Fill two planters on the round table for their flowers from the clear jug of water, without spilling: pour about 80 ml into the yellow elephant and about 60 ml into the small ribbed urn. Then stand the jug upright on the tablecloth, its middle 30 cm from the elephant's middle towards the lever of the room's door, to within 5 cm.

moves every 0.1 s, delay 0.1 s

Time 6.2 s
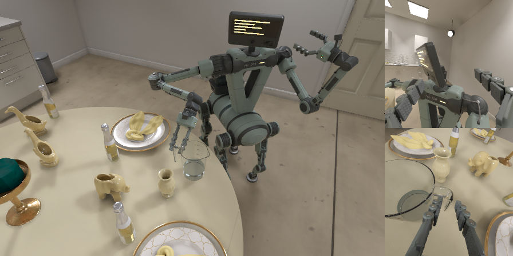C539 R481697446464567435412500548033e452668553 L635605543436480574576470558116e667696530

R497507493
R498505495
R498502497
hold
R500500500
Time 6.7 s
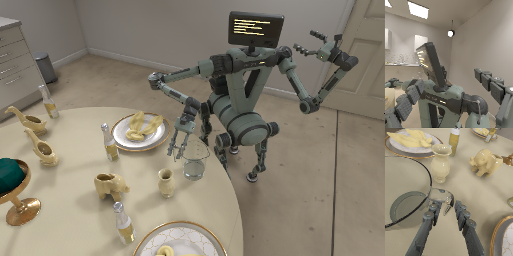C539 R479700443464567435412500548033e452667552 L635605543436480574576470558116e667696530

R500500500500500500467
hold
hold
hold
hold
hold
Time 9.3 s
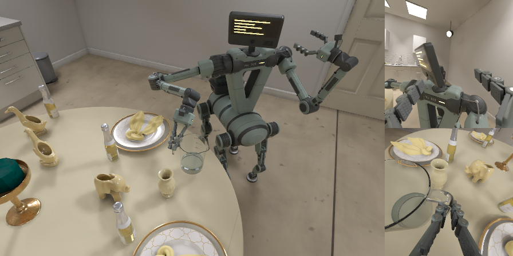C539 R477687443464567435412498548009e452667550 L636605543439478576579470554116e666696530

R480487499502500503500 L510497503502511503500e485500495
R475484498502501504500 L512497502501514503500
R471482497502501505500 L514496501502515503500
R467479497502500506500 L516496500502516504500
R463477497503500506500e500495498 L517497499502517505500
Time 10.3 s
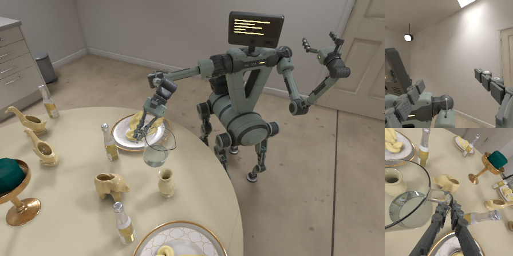C539 R438667439446565446417469546009e452663547 L653602540495467594598481499116e648695525

R455482493503500508500 L517500488502516505500e488499498
R454484493504500508500 L515500486501516505500e495499499
R454486492504500509500 L514501486501515505500e495498498
R454489491503500509500 L511502487501512505500e498499499
R453492490504500509500 L509502489501510504500e503499500
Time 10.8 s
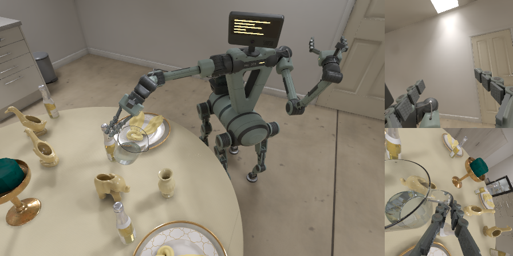C539 R412660435436560452423452542009e453658542 L661602532524466591595491471116e644694524

R453494490504500510500 L507501491501508503500e501499500
R455497489504500510500 L505501493500505502500e497499499
R458500489505500509500 L503501497500503501500
R463502490505500509500
R470503490504500509500 L500500501500500500500
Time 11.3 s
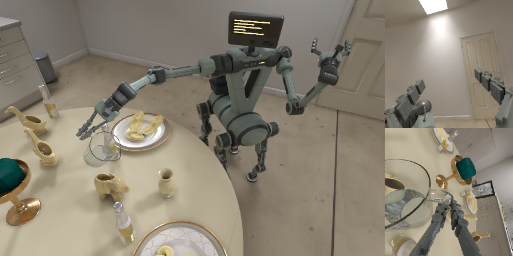C539 R387660430425552459434434536009e455650534 L663603529534466588592494462116e644694524

R475505491503500508500
R480504492503500507500
R485504493503500506500
R490503494502499504500e506489491
R493502496502499503500
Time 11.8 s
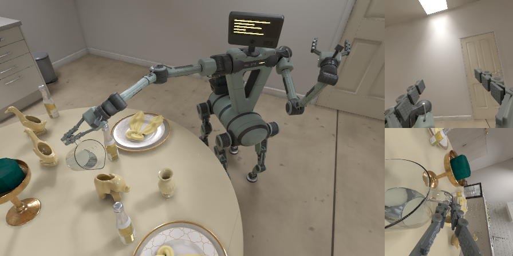C539 R376663426419545462443424532009e459644527 L663603529533466588593494463116e644694523

R496499498501500502500
hold
hold
hold
hold
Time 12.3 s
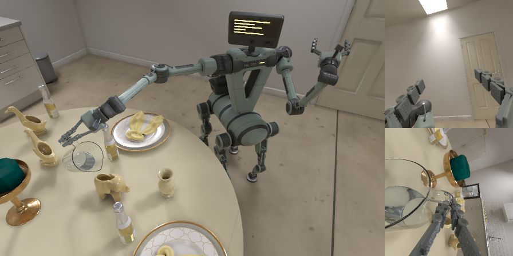C539 R375663425418544463444423531009e460642526 L663603529533466588593494463116e644694524

hold
R501499501500500500500 L501500501
R501498501
hold
L501500500
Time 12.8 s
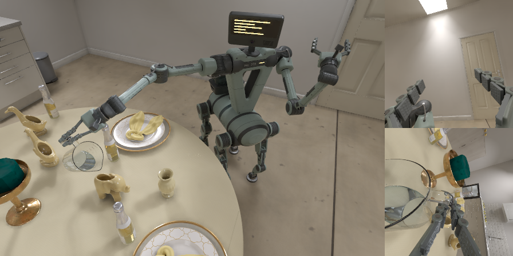C539 R375663426418544463445422531009e459643526 L663603529533466588593494463116e644694524

hold
hold
hold
hold
hold
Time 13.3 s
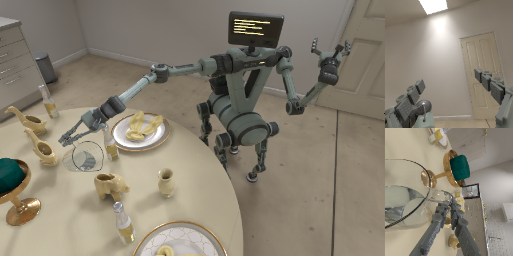C539 R375663426418544463445423531009e459643526 L663603529533466588593494463116e644694524

hold
hold
hold
hold
hold
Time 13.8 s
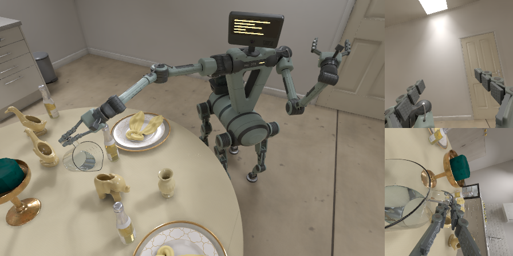C539 R375663426418544463445423531009e459643526 L663603529533466588593494463116e644694524

hold
hold
hold
hold
hold
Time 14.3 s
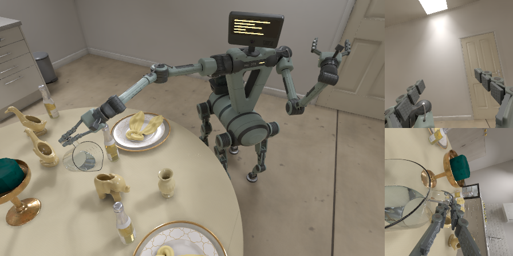C539 R375663426418544463445422531009e459643526 L663603529533466588593494463116e644694524

hold
hold
hold
hold
hold
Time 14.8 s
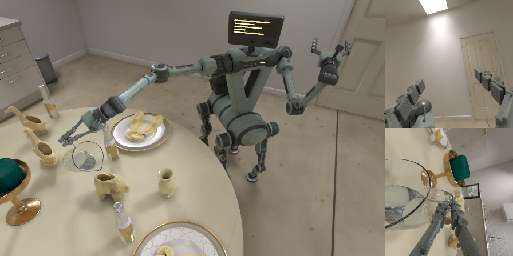C539 R375663426418544463445423531009e459643526 L663603529533466588593494463116e644694524

hold
hold
hold
hold
hold
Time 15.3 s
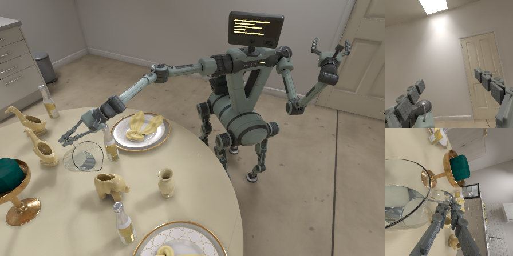C539 R375663426418544463445423531009e459643526 L663603529533466588593494463116e644694524

hold
hold
hold
hold
hold
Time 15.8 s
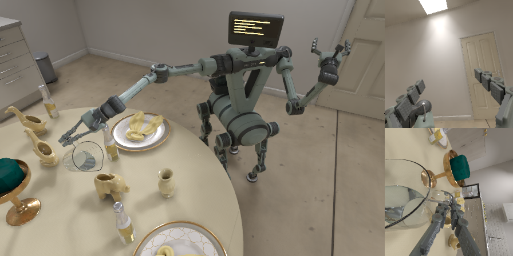C539 R375663426418544463445423531009e459643526 L663603529533466588593494463116e644694524

hold
hold
hold
hold
hold
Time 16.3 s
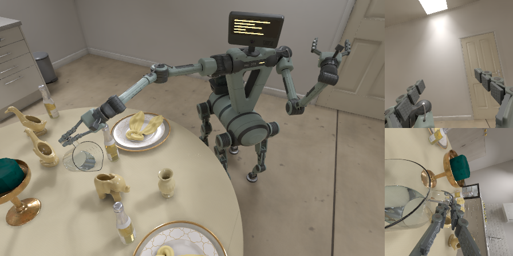C539 R375663426418544463445423531009e459643526 L663603529533466588593494463116e644694524

hold
hold
hold
hold
R502498498501500502500
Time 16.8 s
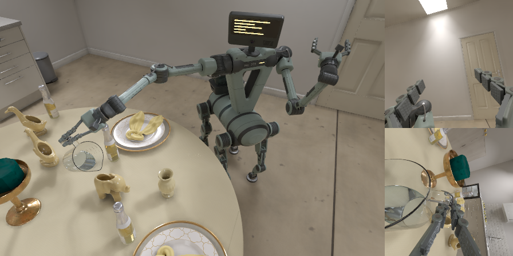C539 R375663426418544463445423531009e459643526 L663603529533466588593494463116e644694524

R505498496502500504500
R507498495503500506500
R508497494503499507500
R508496494503499507500e503493495
R507496495504500506500
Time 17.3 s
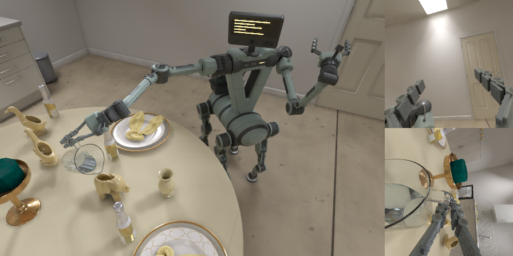C539 R378662422414536464454415525009e461641524 L663603529533466588593494463116e644694523

R507494496503500505500
R506493497502500504500
R503495499502500503500
R502496500501500502500
R501497500
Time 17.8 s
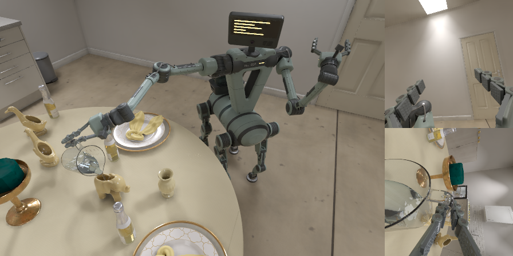C539 R380660421411531466461411521009e462639522 L663603529533466588593494463116e644694523

R501497500500500501500
hold
R502498500501500501500
R502497499
R502497499500500501500
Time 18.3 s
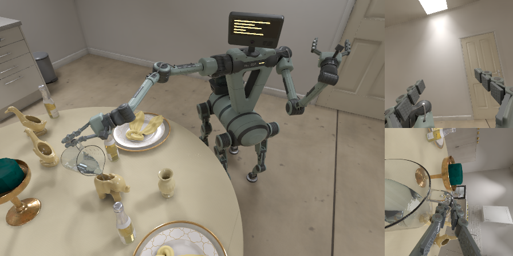C539 R381660421411530467462410520009e462639522 L663603529533466588593494463116e644694523

R501498500500500501500
R501498500
R502498500501500501500
R502497500e501495499
Re502492499
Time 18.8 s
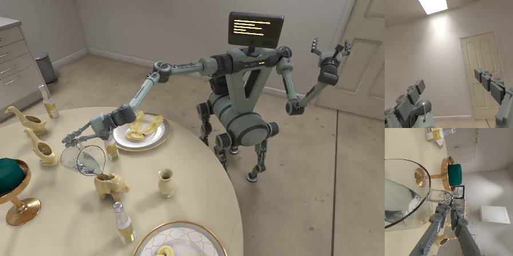C539 R381659420410528467464409519009e463638522 L663603529533466588593494463116e644694524

R501498500500500501500
R502498500
R502497499
R502497500501500501500
R502498500
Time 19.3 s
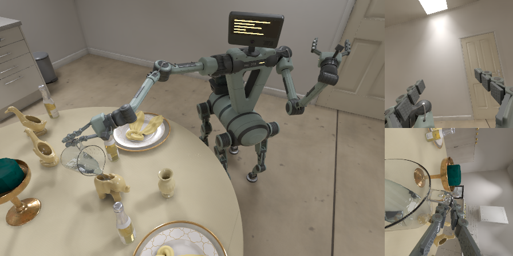C539 R382658420410527467465408519009e463636521 L663603529533466588593494463116e644694524

R501498499500500501500
R501498499500500501500
R501497500
hold
R499501502499500498500
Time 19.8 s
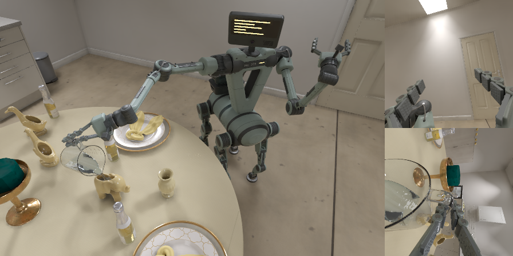C539 R382658420409526467467407518009e464636521 L663603529533466588593494463116e644694524

R496505503498500496500
R492508505496500493500
R490509506495500491500
R491506505495500492500
R493503504496500494500
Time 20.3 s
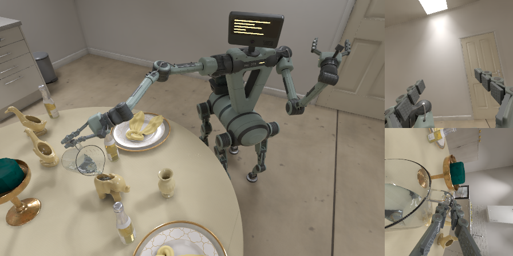C539 R378662422413535465455414525009e462638523 L663603529533466588593494463116e644694524

R495500503497500495500
R496499503498500496500
hold
hold
hold
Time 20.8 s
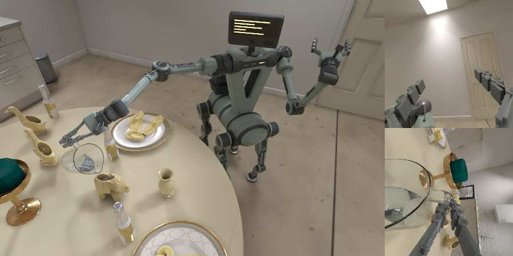C539 R377662423415539464451418527009e461639524 L663603529533466588593494463116e644694524

hold
hold
hold
hold
hold
